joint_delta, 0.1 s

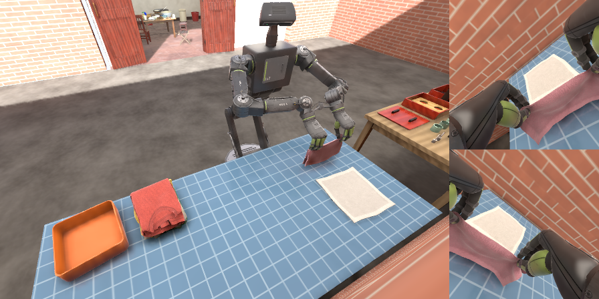R joints 75 26 -83 97 32 -76 74, 584 -54 929, 19 1 -98, 98 2 19, 0, tips 16 38 125, 21 53 126, 3 50 125, -13 47 121, -28 49 110. L joints 59 29 -61 101 24 -82 59, 581 110 926, 18 1 -98, -98 -2 -18, 0, tips 16 -42 122, 20 -58 126, 4 -56 125, -12 -51 121, -28 -52 109. Torso joints 407. Base. Camera 1078 -784 1607, -67 31 -68, 42 91 0

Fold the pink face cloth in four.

R481506489520460500523500t503533484i498480491m502492496r500500500l500500500 L475512490526458513523500t503476488i500518493m501507497r500500500l500500500
